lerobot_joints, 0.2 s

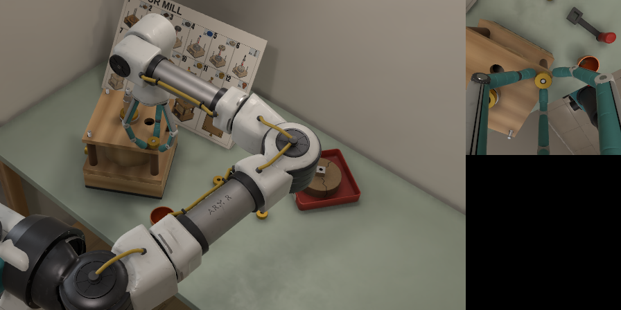R joints 104 24 -85 113 99 -95 -110, 519 24 182, 0 0 -100, -94 -34 0, 31, tips 0 -21 200, 20 12 199, -19 11 200. Torso joints 261. Camera -316 -581 1272, 61 29 -74, 50 -86 7
{"j1.pos": 104.3, "j2.pos": 23.8, "j3.pos": -84.8, "j4.pos": 113.1, "j5.pos": 99.5, "j6.pos": -94.8, "j7.pos": -110.1, "grip.pos": 18, "thumb_x.pos": 0.0, "thumb_y.pos": -21.0, "thumb_z.pos": 199.9, "index_x.pos": 19.9, "index_y.pos": 11.7, "index_z.pos": 199.4, "middle_x.pos": -18.9, "middle_y.pos": 11.2, "middle_z.pos": 199.7, "t1.pos": 261.2}

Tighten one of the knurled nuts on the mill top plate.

{"j1.pos": 104.8, "j2.pos": 24.0, "j3.pos": -85.3, "j4.pos": 113.2, "j5.pos": 99.8, "j6.pos": -94.3, "j7.pos": -102.7, "grip.pos": 13, "thumb_x.pos": 0.0, "thumb_y.pos": -16.0, "thumb_z.pos": 199.9, "index_x.pos": 15.9, "index_y.pos": 9.7, "index_z.pos": 199.4, "middle_x.pos": -13.9, "middle_y.pos": 8.2, "middle_z.pos": 199.7, "t1.pos": 260.7}
